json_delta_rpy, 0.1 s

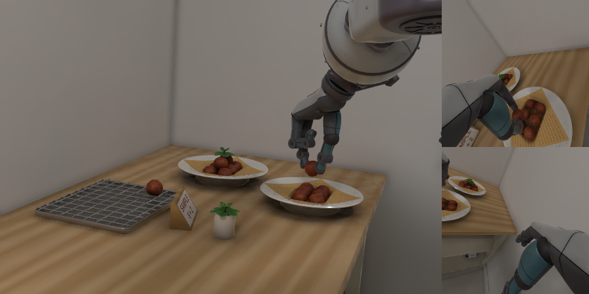R 505 63 141, 0 0 -100, 100 0 0, 119, tips 21 -14 152, 30 130 154, 6 130 155. L 605 435 102, 0 1 -100, -100 -8 0, 14, tips 22 -32 153, 23 -79 155, 9 -54 85. Base. Camera -319 1208 384, 84 -50 -22, -50 -86 6

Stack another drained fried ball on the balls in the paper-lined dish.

{"left": {"grip": 0.00}}
